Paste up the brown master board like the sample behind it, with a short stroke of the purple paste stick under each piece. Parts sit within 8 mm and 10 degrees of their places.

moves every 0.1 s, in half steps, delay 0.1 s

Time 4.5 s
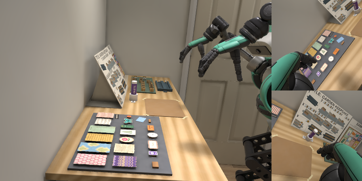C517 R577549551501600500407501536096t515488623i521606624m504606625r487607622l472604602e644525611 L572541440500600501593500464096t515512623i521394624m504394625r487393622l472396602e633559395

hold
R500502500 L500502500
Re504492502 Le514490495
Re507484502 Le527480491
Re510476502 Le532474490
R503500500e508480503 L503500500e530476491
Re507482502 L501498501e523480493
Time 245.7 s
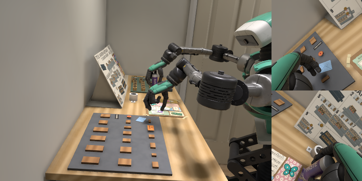C517 R533587565505600497400505501024t515525625i524565625m506564625r490543556l478541551e629542610 L528595492501600499600499495038t515480625i524427625m506427626r490460566l479461559e563546406

R501510424t500509498 L478504425499492501500
R502512431i499494499 L482508438
R500516441 L487512453
R500520449 L489514464
R500522462 L494516481
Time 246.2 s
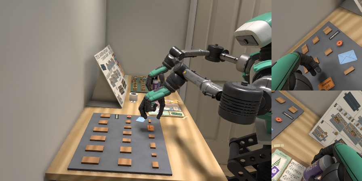C517 R532591549505600497400505501024t514525625i524565626m506564625r490543556l478541551e622542605 L524597477500600498600500499038t515480625i524427625m506427626r490460566l479461559e571549395

R501524477 L497514494
R502524490497500500500t501508498m500498499 L500508500
R500522497t501507499l501500501
R500518500i499495499m500498500r500500501
R500514500t501509498i499494498
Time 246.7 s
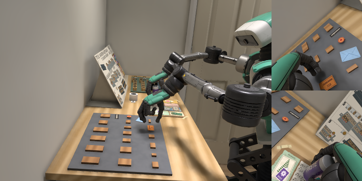C517 R532598545505600496400505501025t514525625i523565626m506564625r490543557l478541552e619545603 L523600475500600498600500499038t515480625i524427625m506427626r490460566l479461559e573550394

R500510500
R500506500t501507498i500495498
R500506500t501506499r500500501l500499501
Rt501508499m500497499
R501502501t502512497i499493498m500496498
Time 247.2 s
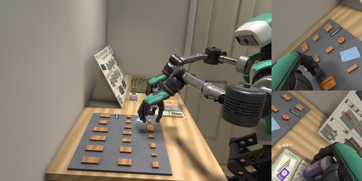C517 R532600544505600496400505501025t514525625i524565625m506564625r490542558l478541553e619546603 L523600475500600498600500499038t515480625i524427625m506427626r490460566l479461559e573550394

Rt502513497r500500499l500501499
Rt502511498r499501498
Rl500501498
Rt501511498
R501500499r500500499
R501502499t501510498m500497499
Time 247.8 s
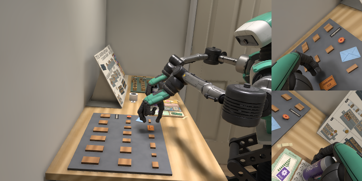C517 R532600545505600496400505501024t515525625i524565625m506564625r489543556l478542551e619546603 L523600475500600498600500499038t515480625i524427625m506427626r490460566l479461559e573550394

Rt501509498i498494499
R500502500
Rm500498499
Rt501508498r500500501l501500501
R500502500t501507499i499495499m500498500 Lt500498500m500501500
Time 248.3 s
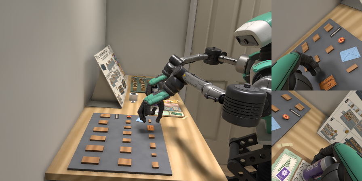C517 R532600545505600496400505501024t515525625i523565626m506564625r490543556l478542551e619546603 L523600475500600498600500499038t515480625i524427625m506427626r490460566l479461559e573550394

R493502501 L501504501i500501500
R486502499t502510498i499494498m500497499 L501512501
R482502501t502510498 L501522501
R480502499t501508498m500498499 L499530501501498499500
R480500499 L499530501
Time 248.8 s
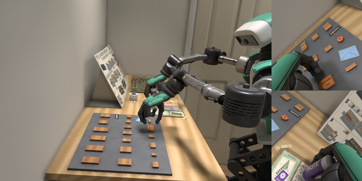C517 R530600545505600496400505501024t515525625i523565625m506564625r490543557l478542552e617546602 L523602475500600498600500499036t515478625i524428625m506428626r490460566l479461559e573551394

R482500501t501510498m500497499 L500526500500500500500
R489494499t501514497i499493499m500496499r500500499 L500518500
R496484501t502516496i499492498m500495498 L501512501
R501472507501500501500i499491498l500500499
R503462519t501513497
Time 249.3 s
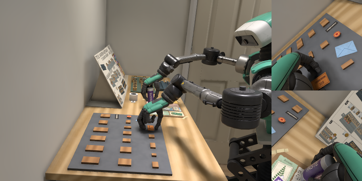C517 R527599545505600496400505501024t515526624i524566626m506564625r490543557l478542552e616546600 L523609476501600498600499499036t515478625i524428625m506428626r490460566l479461559e572552394

R505464536t501511498i499492498m500496499
R509470551t501510498
R510478553t501509498i499493498m500497499
R509486546t501508498i499494498m500498499
R506492533t501507499i499495499r500500501l501500501e516494512
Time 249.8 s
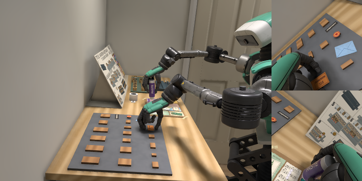C517 R528591555504600496400504501024t515525625i524565626m507564625r490543556l478542551e621544605 L523609476501600498600499499035t514478625i524428625m506428626r490460566l479461559e572552394

R502496520t501506499i499496499m500499499l501499502e512492508 Lt501501499
R501498510t501508498i499495498m500498499r500499502
Ri499495498
Rt501509498
Rt501512498i499493499m500496499r500500499l500501499 Lm500501499
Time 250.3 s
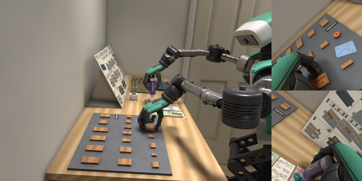C517 R529590560505600496400505501025t515525624i524565625m507564625r490542558l479541553e624543607 L523609476501600498600499499036t515479624i524428625m506428625r490460566l479461559e572552394

Rt502518496i498490498m500493498r500501499 Lt500496500i499502500m500503499r500500499
Ri498489497r500501498 Lt500493500i499504500m500504499r500500497l500500497
Rt501515496i498490497m499494498 L501500499t500495500i500503500m500502500l501500497
Rt501511497i499492497m499496498l500500499 Lt500498500m500502500r500500497
Rt501508498i499494498m500497499 L501500499i500503499r500500497l500499498
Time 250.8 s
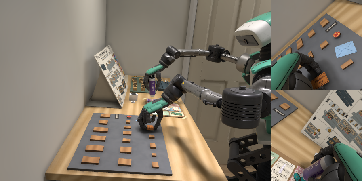C517 R529590560505600496400505501024t515526625i524565626m506564625r490543557l478542552e624543607 L523609476500600498600500499028t515473624i524429626m506431625r490460563l479461557e572552394

Rt501506499i499495499m500498499 Lt500501500r500499498
Rt501508498r500500501l501500501 Li500502500
Rt501511498i499493499m500497499 L500498500r500499500l501500501
Rr499500500 Lt500502500r500500501
Rl500500499
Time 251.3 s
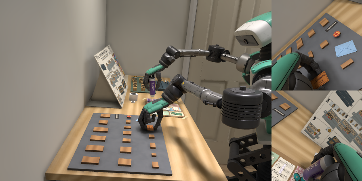C517 R529590560505600496400505501024t515525625i524565626m506564625r490543557l479542552e624543607 L523609476501600498600499499027t515474624i524432625m506432625r490459561l479460556e572552394

Rt500509498i499494498m500497499r500500499 Lr500500501l500500501
Rt500507498m500498499l500499500 L500498500t500500501r500500501
Rt500505499i499495499m500499500r500500501l501500501 Lt500497501i500505500m500504501r500500504l500501503
Ri500496499r500499502l501499502 L500498500
Rt501510498i499495498m500498499r500499502 L500498500t500495500i500505500m500504500
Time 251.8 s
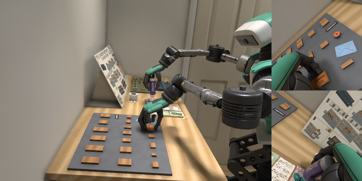C517 R529590560505600496400505501025t515525624i524565626m506564625r490543557l478541551e624543607 L523608476501600498600499499027t515475624i524432625m506433625r490460564l479460557e572552394

Ri499494498m500497499l500500501 L500496500t500498500i499500500m500500499
Rr500501499l500501500 L500492500r500500499
Rt502511498m500496499l500501499 L501486499i500499500m500499500l500500499
Rt502512497i499493498r500501498 L501480499
Rl500500499 L500476500t500499499r500500499
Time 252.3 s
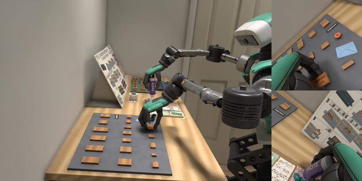C517 R529590560505600496400505501024t515525624i524565625m506564625r490543558l478541552e624543607 L523607476501600498600499499024t515473625i523434626m506434625r490460565l479461559e572552394

Rt501511498 L500474500t500498499i500502499m500502499
Rt501510498 L501478499
L503486500m500502500
Rt501510498r500500499l500501499 L500492500
Rt501509498i499494499m500497499 Li500501500
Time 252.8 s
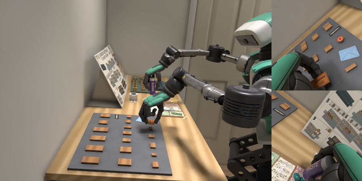C517 R529590560505600496400505501024t515525625i524565625m506564625r490543557l478541551e624543607 L523601476501600498600499499023t515473624i524435625m507435625r490460565l478461558e573551394

hold
Rl501500500
Rt501508499m500498499r500500501l501499501 L501498501
R501498507t501507499i499495499 L501494504
R501496516t501506499r500500502l501499502 L502490509
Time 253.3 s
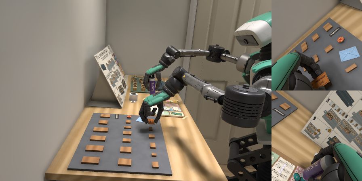C517 R529590560505600496400505501025t515525625i524565626m506564625r490543556l478542551e624543607 L523601476501600498600499499023t515473624i524435625m507435626r490460565l478461558e572551394

R502496528i499496499m500499500r500499502 L505490523e484488518
R502496541500502500500t500505499r500499502l500499502 L505492538
R502494558500504500500t500504499i500497499r500499503l500499502 L507494556500502500500
R501494569500506500500m500499499l500499503 L510498567
R500490584503510500500t500503499r500499503 L510498583500504500500
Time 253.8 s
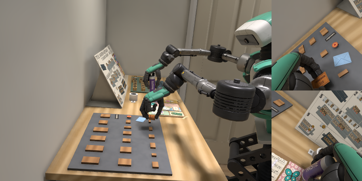C517 R529589571505600496400505503025t515524625i524565626m506564626r490541560l478540554e629543610 L524599486501600498600499499023t515473624i524435625m507435626r490460565l478461558e564548403

R501490591503512500500t501506499i499496499 L513498594500508500500e451488580
R504490588503510500500t501510498i499495499m500498499r499500500 L514498601500510500500e455484587
R505492582503510500500t502514497i499493498m500496499r500501497l500501498 L515496603501510501500
R502492571503508500500m500495499l501501498 L516498604501508501500
R502494558i499492498l501501498 L515502603501508501500
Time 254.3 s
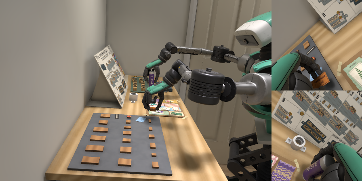C517 R530587594504600498401504512024t515526624i524566626m506564625r490541560l478540555e635544614 L528599512501600498600499492023t515473624i524435625m507435626r490460565l478461558e553546427

R501494545500502500500t501511497i499493498r500501497l500501498 L512504597500508500500e482498590
R501494537t501510498m500497498 L510506588500508500500e489496583
R500496527t501509498i499494498l500501498 L511510577501506501500
R501496516m500497499 L510512567501504501500
L507520553
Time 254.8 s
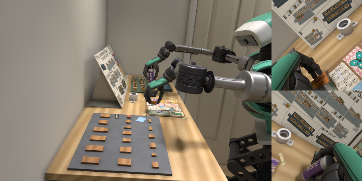C517 R530586604504600498401505514024t515525624i524565626m506564625r490543557l478542552e636544614 L530600534501600498599499486023t515473624i524435625m507435626r490460565l478461558e550546446

R501498501t501512497i499493498m500496499 L507526540
Rr499501499 L505530523
L501528510
L499522501
L500514500
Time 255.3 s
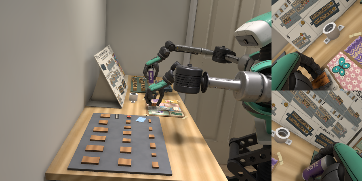C517 R530586605504600498401505514024t515526624i524565625m506564625r490543556l478542551e636544614 L532607543500600498599499485023t515473624i524435625m507435626r490460565l478461558e550550455

L501506499
L501502499
Rt502511498
hold
hold
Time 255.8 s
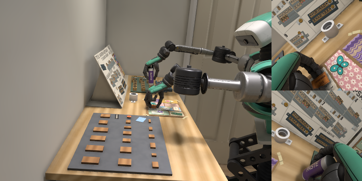C517 R530586605504600498401505514024t515526624i524565625m506564625r490543556l478542551e636544614 L532609543500600498599499485023t515473624i524435625m507435626r490460565l478461558e550551455

Lt500499500i500501500m500501500
Rt501510498 L500496500t500501500i500499500m500499500
Rt501509498i498494499m500497499 L500494500t500502500i500498500m500498500
Rt501508498 L501494499t500502500i500497500m500497500
Rr500499501 L501492499t500503500i500497500m500496500e500490497
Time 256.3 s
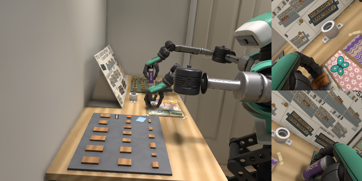C517 R530586605504600498401505514024t515525625i524566626m506564625r490543556l478542551e636544614 L532609543500600498599499485027t515475624i524433625m507433626r490460565l478461558e550551455

Rt501507499i499494499m500498499l500499501 L500486500t500503500i500496500m500495500r500500501l500500501
L500476500i500496500
Rr500500501 L501470499
Ri499495498 L499464493
Rt501506499i500496499m500499500r500500501l501500501 L496462490l501500500
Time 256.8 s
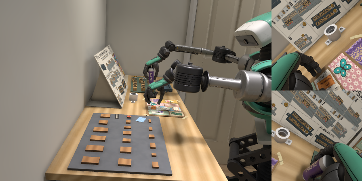C517 R530586605504600498401505514025t515525625i524565626m506564625r490542558l478541552e636544614 L532602543500600498599499485035t515478624i524428625m507428626r490460566l478461559e551548454

Rt501505499r500499502l501499502 L495470488
Ri500497499r500499502l501499502 L498484489
Rt500504499r500499502l501499502 L499492493
Rm500499500r500500502l500500502
Rt500505499r500500502
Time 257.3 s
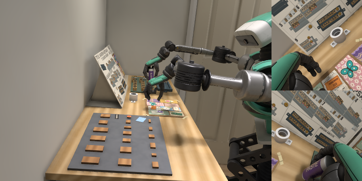C517 R530586605504600498401505514025t515524625i524565626m506564625r490541561l479540555e636544614 L531598541500600498599499485035t515478624i524428625m507428626r490460566l479461559e550546452

Rt501509498i499495499m500498499r500500501 L500500500
Rt501510498m500497499r500500498l500501498
hold
Ri499494498r500501497 Lt500501500i499498500m500501499
Rm500497498r500501497l501501498 Lt500508502i498490502m499509495
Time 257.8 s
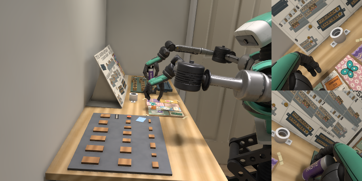C517 R530586605504600498401505514025t515526624i524566626m506564625r490542559l478541554e636544614 L531598541500600498599499485035t515478624i524428625m507428625r490460566l479461559e550546452

Lt500520502i496478502m498524477
Lt500528499i493474499m499525462
Lt500526497i494478496m502516461
Li495487497m502505476
Lm500502490
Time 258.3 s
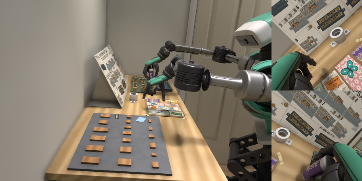C517 R530586605504600498401505514024t515525625i524565625m506564625r490542557l479542552e636544614 L531598541500600498599499485070t515510624i516396624m506456581r490460566l479461559e550546452

Lm500501494
Lm500500495
Rt502513497i499492498m500495499r500501499l500500499 L500496497t500490501i500504501
Rt502514496 L499490496t500484501i500510501
Ri498492498 L495486486500498500500t500485499i500512501
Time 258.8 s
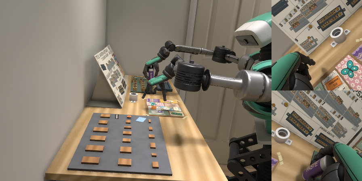C517 R530586605504600498401505514024t515526624i525565625m507564625r490543557l478542551e636544614 L530597540500600498599499485060t515503624i515401626m506456574r490460566l479461559e550546452

Rt501513497 L490488471500490500500t500488493i500509499e500488479
L485492460500480500500t501489486i500510491
L482494457500470500500t500492487i500511485
L483494461501464501500t501490498i501511497m500500499
Rt501512497i499492498 L486496464501462501500t500500499i500499498m500501500
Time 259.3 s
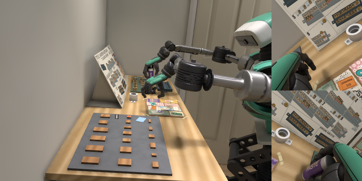C517 R530586604504600498401505514024t515526624i524566626m507564625r490543556l478542551e636545614 L527595532500600498600500502034t515487611i515419615m506456574r490460566l479461559e550545447

Rm500496498 L487498465500462500500t500500498i500501497m500500501
Rt501511497i499493498 L487500468500462500500t500492494i501510495m500500499r500500499l500500499
R499500496t501511498 L489500470500462500500t501480493i503522493m500500497r500500497l500500497e501496504
R502500490 L490500471500464500500t500502501i500498500m499500500r500500501l500500501e503482506
R504500478t501514497i499492498m499495498 L489498473500464500500t500500501i500500497m500500499r500500499l500499500e504468507
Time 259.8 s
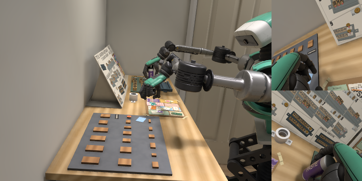C517 R530586604504600498401504514024t515525624i524565625m507564625r490543556l478542551e636544614 L523595522501600499592500540012t516473608i517434611m506457572r490460564l479461558e551544447

R506504468500498500500 L490500471500462500500t500507499i499492497m500500502r500500502l500500502e505462509
R506504454500496500500t501513497 L489498470500462500500t500507498i499493497e507462507
R507504439500492500500t502512497m500496499 L489498470500462500500t500508500i499492500e508462506
R509508430500490500500t502511498 L489500470500462500500e508466509
R510512428500488500500t502510498i499493499 L489500470500464500500e508468512
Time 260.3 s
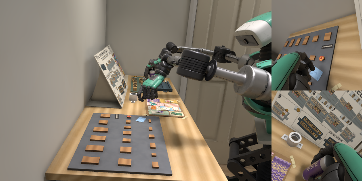C517 R532588590504600498400504509024t515526625i524565626m506564625r490543556l478542551e635544614 L520596514501600500572500569032t516485609i516421610m506457574r490460566l479461560e552534449

R509516435500488500500t501510498m500497499 L487500468500464500500e510466508
R507520442500490500500t501509498i499494498 L486502467500462500500e508474503
R506522454500494500500t501507498i499495498m500498499 L485504462500462500500e506480503
R506526468500496500500t501506499m500499500r500499501l500499501 L484508458500462500500e502490496
R502526482i499496499r500499502l500499502 L485514460500470500500
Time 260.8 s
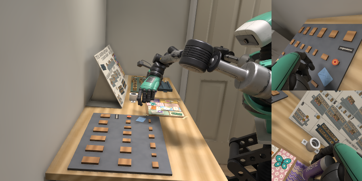C517 R534593576504600499400504501025t515525624i524565625m506564625r490543557l478541551e633545613 L516597505500600500544500590032t516486609i516420610m506457574r490460566l478461560e554528450

R500526494t501510498i499494499m500497499 L487524465500484500500
R499520499t501512497i499493498m500496498r499500500l501500500 L491526478500494500500
R500514500r500501499 L496522490
R503510500t501510498m500497499r500501498l500501498 L499514499
R503510500
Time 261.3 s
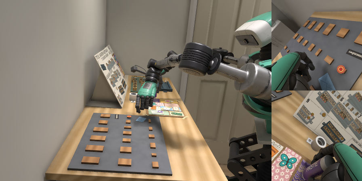C517 R534599575504600499400504501024t515526624i524565625m506564625r490543557l478541552e633547613 L514603500500600501537499593032t516486609i516420610m506457574r490460566l478461560e553531447

R500508500t501511498m500496499
R500506500
hold
Rt501510498m500497499
Ri498494499
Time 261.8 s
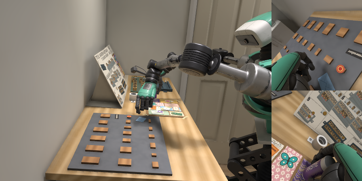C517 R534600575504600499400504501024t515525625i524565625m506563625r490543556l478542551e633548613 L514603500500600500537499593032t516486609i516420610m506457574r490460566l478461560e553531448

R500502500t501509498m500498499
hold
R497502500t501508498i499494498 L501504499
R489502499r500500501l501500501 L503510500
R483502499 L500520500
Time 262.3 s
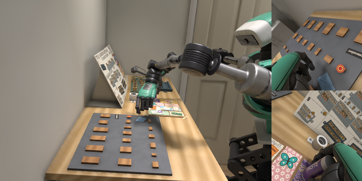C517 R533600575504600499400504501024t515525624i523565626m506564625r490543556l478542551e633548613 L514603500500600500537499593032t516486609i516420610m506457574r490460566l478461560e553531447

R482500501t501512498i499494499m500497499 L500532500
R480500499t501517496i499491498m500495498 L500538500500502500500
R480500502t501518496m500494498r500500499l500500499 L500536500
R484498501t501516496 L500526500e498506507
R493490498t502513497m500495498e494492497 L500518500
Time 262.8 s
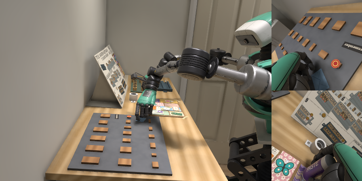C517 R528600575505600499400505500023t514526624i524565626m506564625r490543557l478542551e628548610 L514612500500600500537500593032t516486609i516420610m506457574r490460566l478461560e552535449

R498478504t502511498i498492498m500496499 L501510501
R502466511t502510498i499493498
R504462526t501509498i499494498m500497499
R508466544t501507498m500498499
R509474554t501506499i499495499r500500501l500500501 Lt500501501
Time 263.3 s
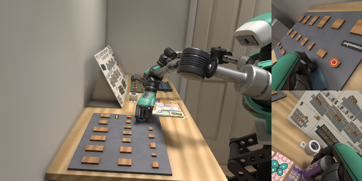C517 R529593579504600499400504501024t515525625i524565626m506564625r490543556l478542551e629546611 L514613500500600501537500593032t516486608i516420609m506457574r490460566l478461560e552535449

R509482551m500499500r500499502l501499502
R507490540t501511498i499494499m500497499
R503494527t501512497r499500500l501500500 Lt500502501
R502496514t501510498r499501498l500501499
R500498506t501508498m500497499 Li500501501
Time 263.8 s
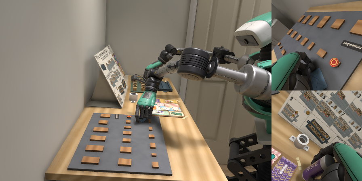C517 R530590590504600499400504501024t515526624i524566626m506564625r490542557l479541552e634546614 L514613500500600501537500593032t515486608i515420609m506457574r490460566l478461560e552535449

Rt501507499i499494498m500498499r500500499
Rt501506499r500500501l500499501
Ri499495498
Rr500500502 Lt501496498i501505498
Rt501509498i499495499r500500501 L500508500t501495498
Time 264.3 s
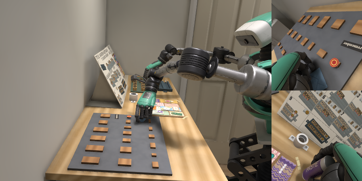C517 R530590590504600499400504501025t515525625i524565625m506564625r490542558l478541553e634546614 L514613500500600500537500593032t516486608i516420609m506457574r490460566l478461560e552535449

Rt501511498i499494499m500497499r500500499 L500510500
Rt501512497i499493498l501501499 Lt501495499i501504499
Rr500501498 L501506499t500498500i500502500m500500499
Rt501510498i499493498l500501499 Lm500500498r500500499l500500499
Rt501509498 Lr500500498l500500498
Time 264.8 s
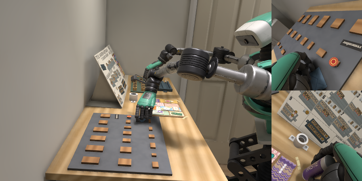C517 R530590591504600499400504501024t515526624i524565625m506564625r490543557l479542552e634546614 L514613500500600501537500593028t516483607i516423608m506457574r490460566l478461560e552536449

Rt501510498r500500499l500500499 Lm500500498
hold
hold
L500508497
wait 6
L501504499
L501500499
L501494499
L500484497
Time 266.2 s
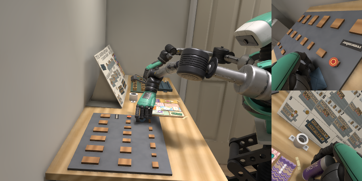C517 R530590590504600499400504501024t515526624i524565625m506564625r490543556l478542551e634546614 L514613500500600500538500593028t516483607i516424608m506457571r490460564l478461558e552535449

L501472499r500499499
L501466499
L500472500
L500480500
L500490500
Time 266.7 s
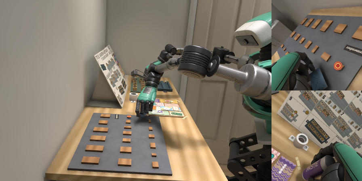C517 R530590590504600499400504501024t515526624i524565625m506564625r490543556l478542551e634545614 L514607500500600501537499593028t516483607i516424608m506457571r490459563l478461558e553533448

hold
hold
R501498504 L501494499
R501496513 L501490499
R502492526500506500500 L501484501
R503488536499512501500 L503482506
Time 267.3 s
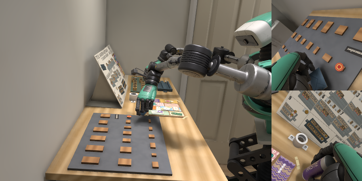C517 R530589592504600499400504501024t515526624i524565625m506564625r490543556l478542551e635545614 L514605500500600500537499593028t516483607i516424608m506457571r490459563l478461558e553532447

R504486543499516501500 L504480516
R505486547500516503500 L507482526500504500500
R502488541500512503500 L510486537500514500500e504488526
R501490534499508501500e504494502 L512490543500526500500
R502494523500504500500 L511492544500534500500
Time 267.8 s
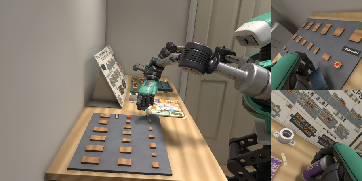C517 R531586603503600497401503513024t515526624i524565625m506564625r490543556l478542551e637545615 L516600507500600500544499590028t516483607i516424608m506457571r490459563l478461558e554529452

R501494513 L509492543500536500500
R501500504 L511496539500536500500
L510496537500538500500
L508496536500538500500
L510498534501538501500
